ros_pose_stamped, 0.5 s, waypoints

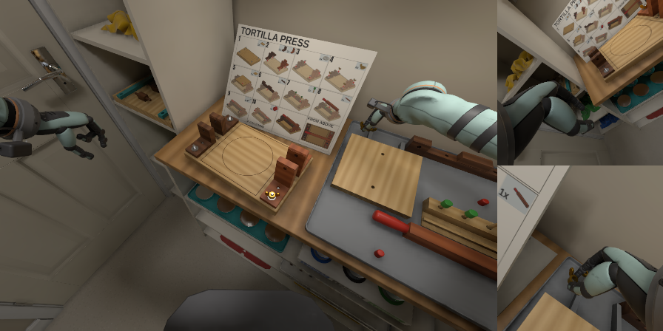R 636 -369 66, 13 22 -97, 87 -49 0, 4, tips 13 28 104, 13 51 105, 5 37 55. L 431 336 177, 0 0 -100, -93 36 0, 12, tips 12 -22 104, 13 -57 106, 6 -36 62. Base. Camera 148 1 496, 60 1 -80, 1 -100 0
right_pose: {position: {x: 0.6358, y: -0.3693, z: 0.0659}, orientation: {x: -0.855, y: -0.503, z: -0.112, w: 0.063}}
right_gripper: {position: 0.0038}
right_thumb: {thumb_x: 0.0132, thumb_y: 0.0276, thumb_z: 0.1044}
right_index: {index_x: 0.0135, index_y: 0.0514, index_z: 0.1051}
right_middle: {middle_x: 0.0054, middle_y: 0.0365, middle_z: 0.0551}
left_pose: {position: {x: 0.4313, y: 0.3363, z: 0.1775}, orientation: {x: -0.567, y: 0.824, z: 0.001, w: 0.001}}
left_gripper: {position: 0.0123}
left_thumb: {thumb_x: 0.0124, thumb_y: -0.0216, thumb_z: 0.1044}
left_index: {index_x: 0.0126, index_y: -0.0568, index_z: 0.1057}
left_middle: {middle_x: 0.0056, middle_y: -0.0363, middle_z: 0.0622}
base: {forward: 0.0000, left: 0.0000, turn_left: 0.000}

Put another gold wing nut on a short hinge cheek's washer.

right_pose: {position: {x: 0.5648, y: -0.2801, z: 0.1359}, orientation: {x: -0.701, y: -0.701, z: -0.091, w: 0.095}}
right_gripper: {position: 0.0000}
right_thumb: {thumb_x: 0.0142, thumb_y: 0.0383, thumb_z: 0.1008}
right_index: {index_x: 0.0150, index_y: 0.0399, index_z: 0.1016}
right_middle: {middle_x: 0.0054, middle_y: 0.0377, middle_z: 0.0535}
left_pose: {position: {x: 0.4310, y: 0.3356, z: 0.1772}, orientation: {x: -0.567, y: 0.824, z: 0.000, w: 0.001}}
left_gripper: {position: 0.0122}
left_thumb: {thumb_x: 0.0120, thumb_y: -0.0208, thumb_z: 0.1045}
left_index: {index_x: 0.0126, index_y: -0.0575, index_z: 0.1058}
left_middle: {middle_x: 0.0055, middle_y: -0.0367, middle_z: 0.0619}
base: {forward: 0.0000, left: -0.0001, turn_left: 0.000}
